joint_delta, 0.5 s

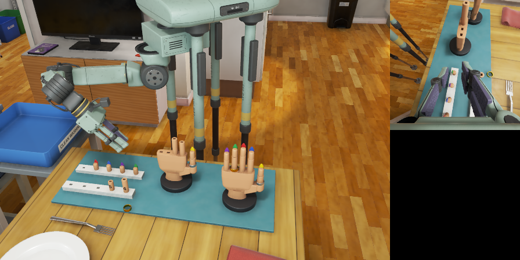R joints 22 91 -71 110 132 -86 122, 477 315 968, -56 33 -76, 50 87 1, 29. Torso joints 606. Base. Camera 683 1257 1622, -37 -74 -55, -88 47 -3

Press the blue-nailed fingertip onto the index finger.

R585432429485434474400500 B500500500
